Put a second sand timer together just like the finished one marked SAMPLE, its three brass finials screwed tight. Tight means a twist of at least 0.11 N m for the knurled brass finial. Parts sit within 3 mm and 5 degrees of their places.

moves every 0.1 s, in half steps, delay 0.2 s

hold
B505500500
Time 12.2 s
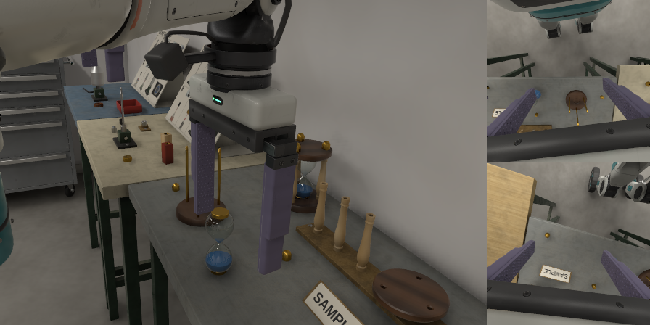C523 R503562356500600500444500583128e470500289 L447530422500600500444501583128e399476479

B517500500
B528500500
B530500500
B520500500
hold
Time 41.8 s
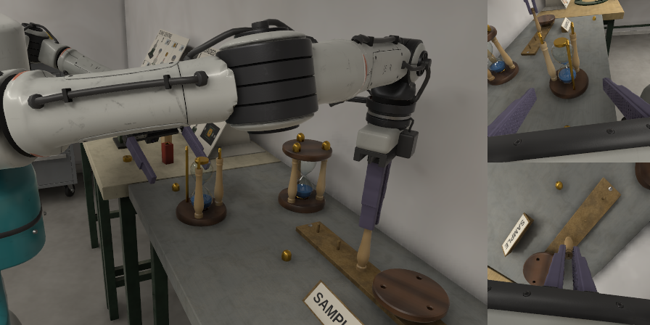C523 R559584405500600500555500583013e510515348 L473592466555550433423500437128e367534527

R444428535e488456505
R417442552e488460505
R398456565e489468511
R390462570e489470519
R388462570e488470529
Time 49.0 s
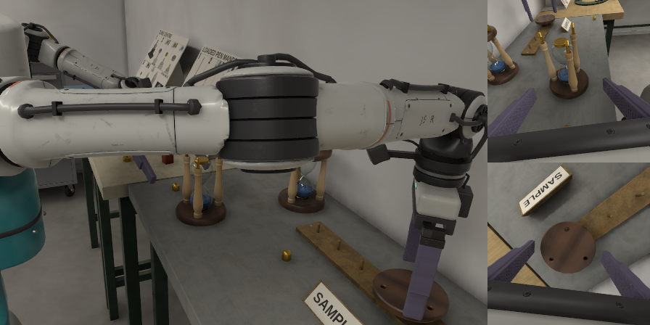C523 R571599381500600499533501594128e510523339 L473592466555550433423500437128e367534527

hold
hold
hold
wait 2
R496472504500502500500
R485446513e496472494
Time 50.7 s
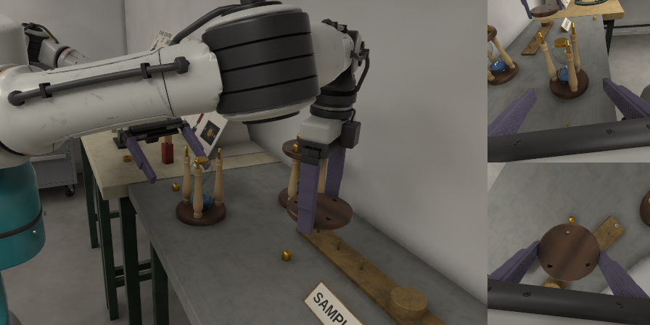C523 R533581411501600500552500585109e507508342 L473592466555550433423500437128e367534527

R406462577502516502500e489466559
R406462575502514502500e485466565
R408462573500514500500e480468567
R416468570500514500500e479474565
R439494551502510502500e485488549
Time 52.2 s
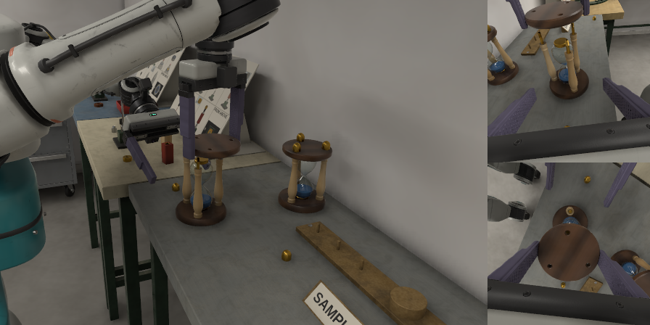C523 R488571449500600499569500572109e499497375 L473592466555550433423500437128e367534527

R492520508
R500520500
R500518500
R500518500e500500502
R500520500500500500500
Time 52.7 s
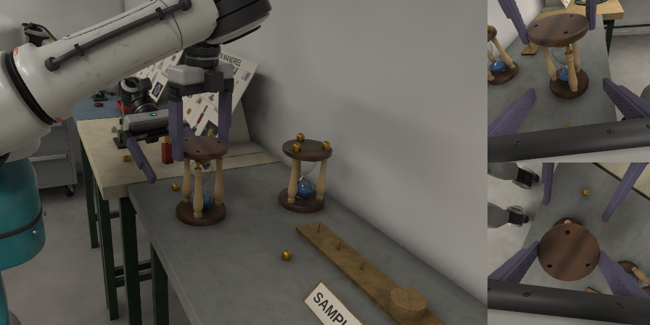C523 R485575452500600500569500572109e498499379 L473592466555550433423500437128e367534527

R500516500
R498516500
R500510500
hold
hold
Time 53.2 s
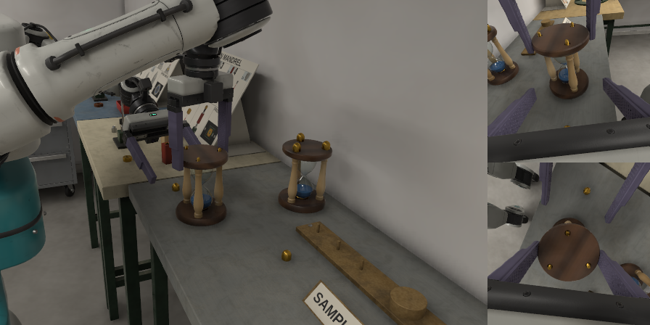C523 R484580452500600500569500572109e499500379 L473592466555550433423500437128e367534527

R500500502500500500517
hold
hold
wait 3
R500494498
R500470500
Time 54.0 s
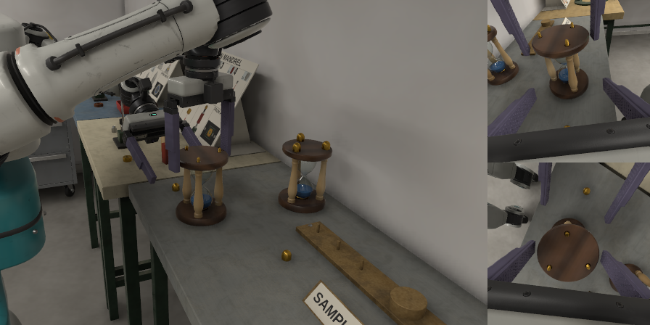C523 R484580452500600500569500572126e499500379 L473592466555550433423500437128e367534527

R500440500500500500460
R502414498500498500460
R506402494500492500460
R517408483500474500460e489468479
R532430472500454500460
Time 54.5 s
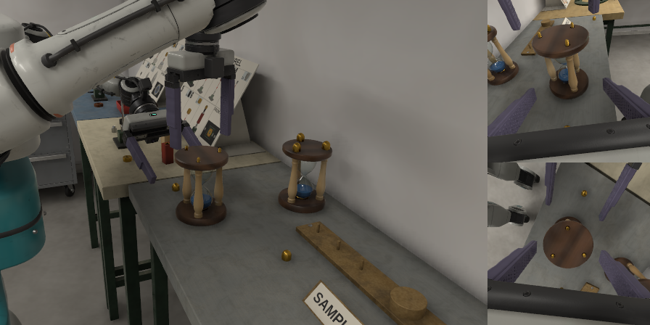C523 R485562451500600500567500574098e497494377 L473592466555550433423500437128e367534527

R544476460498436500460
R553524453498424500460
R555558451498418500476e537544450
R555570451500416500500e535546448
R555574451500416500500e531550450
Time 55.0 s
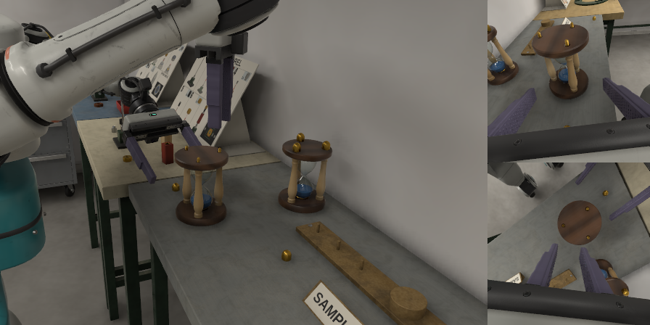C523 R497559441500600500513500599036e502498366 L473592466555550433423500437128e367534527

R555574451500418500500e527554449
R555574449498418500500e521550451
R555572451500416500500e516548455
R555572451500416498500e512546455
R555572451500418498500e508542456
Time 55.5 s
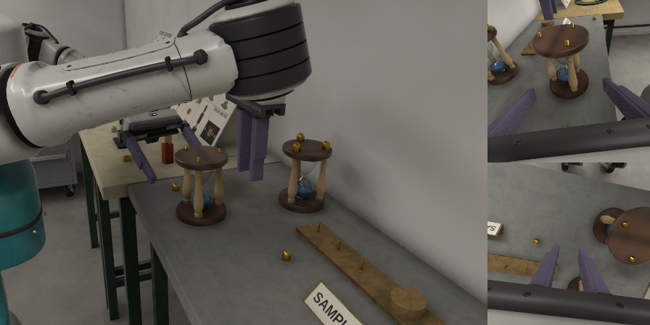C523 R512580427499600500439499579036e509512352 L473592466555550433423500437128e367534527

R553570451500420500500e506540462
R550566455500424500500e504536468
R540554464500438498500e501526476
R527538475500456498500
R515518487500476498500
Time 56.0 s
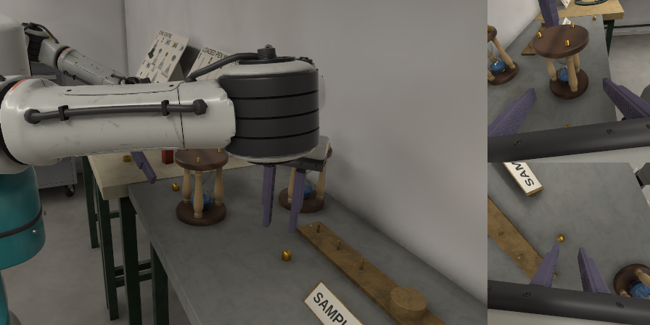C523 R526598415499600500402499520036e510522342 L473592466555550433423500437128e367534527

hold
hold
hold
R498518500
R498536500
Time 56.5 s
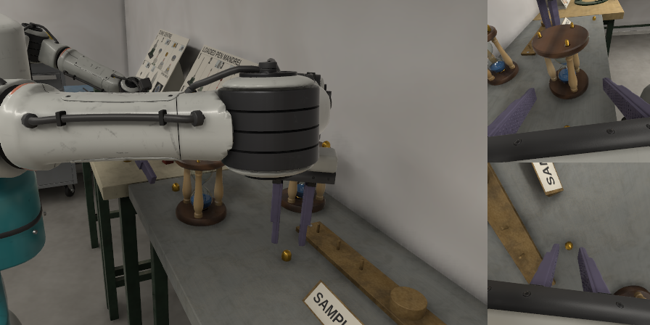C523 R528600413500600501400500510036e510523340 L473592466555550433423500437128e367534527

R500542500
R502534500500498500464
R500520500
R500506500500502500500
hold
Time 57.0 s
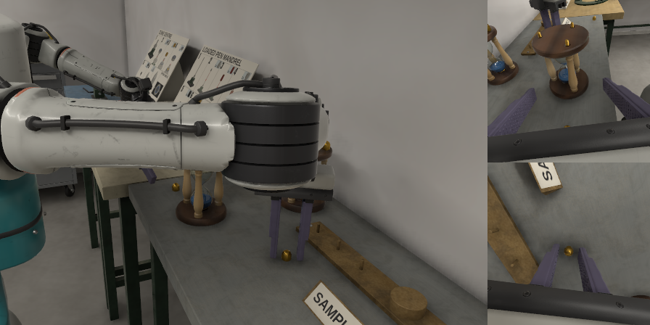C523 R527609413500600500400500509035e511527341 L473592466555550433423500437128e367534527

hold
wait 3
R496472506500494500500 L515516485
R491446514500482500500 L528532471
R478438529500458500500e499468518 L534538462
R464444544500434500500 L534534462
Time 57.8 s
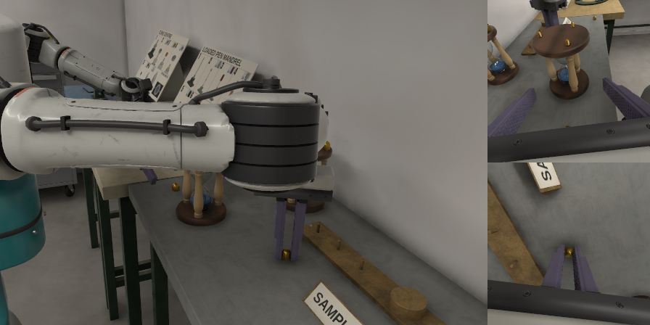C523 R527604414500600501400500506017e511525342 L475595463555550433422500437128e371536527

R457446554498422500500 L532532460
R457448554498418500500 L532530462
R457446554500418502500 L530528464
R457446554502420502500e493472550 L526524469500500500472
R457446556500420500500 L513514481
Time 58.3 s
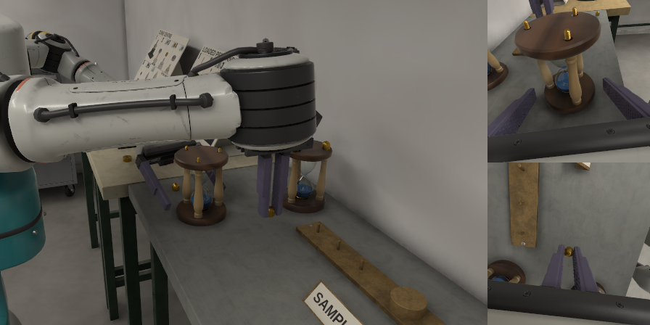C523 R517589427500600500417500444017e510519353 L484604453555550433422500437128e384541524

R457446554500418498500
R457446554502418500500 L500500500
R459446554502420500500
R459446554500420500500e479474559
R457448554500420500500
